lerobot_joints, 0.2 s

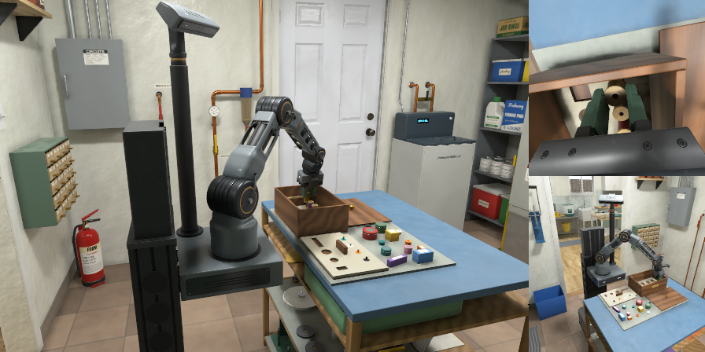R joints -40 38 91 17 42 118, 445 374 93, 0 26 -97, 100 1 1, 26. Torso joints 470. Base. Camera -107 -965 561, 25 93 -26, 96 -26 -1
{"j1.pos": -40.2, "j2.pos": 37.8, "j3.pos": 91.4, "j4.pos": 17.0, "j5.pos": 42.3, "j6.pos": 117.6, "grip.pos": 27, "t1.pos": 469.7, "forward.pos": 0.0, "left.pos": 0.0, "turn_left.pos": 0.0}

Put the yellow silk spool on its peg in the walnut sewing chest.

{"j1.pos": -40.2, "j2.pos": 38.8, "j3.pos": 91.6, "j4.pos": 17.4, "j5.pos": 41.1, "j6.pos": 117.1, "grip.pos": 1, "t1.pos": 469.7, "forward.pos": 0.0, "left.pos": 0.0, "turn_left.pos": 0.0}
